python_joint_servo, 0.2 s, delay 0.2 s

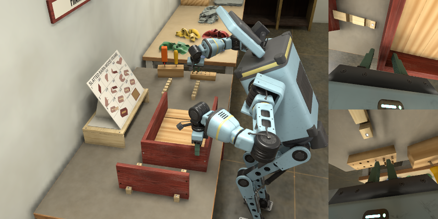R joints 113 45 -89 92 60 -104 -56, 576 -365 88, 10 -49 -86, 98 19 0, 19. L joints 134 110 -97 131 -89 98 31, 284 492 132, 0 -1 -100, 17 -99 1, 50. Torso joints 368. Base. Camera -59 1610 1117, 35 -76 -55, -92 -39 -3
right.servo_j([1.976, 0.790, -1.554, 1.610, 1.055, -1.814, -0.976])
right.gripper.move(0.019)
left.servo_j([2.344, 1.917, -1.688, 2.282, -1.552, 1.714, 0.541])
left.gripper.move(0.050)
torso.move(0.368)
base.move(0.000, 0.000, 0.000)

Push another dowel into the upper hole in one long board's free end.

right.servo_j([1.974, 0.790, -1.555, 1.610, 1.055, -1.813, -0.975])
left.servo_j([2.291, 1.926, -1.838, 2.280, -1.672, 1.550, 0.533])
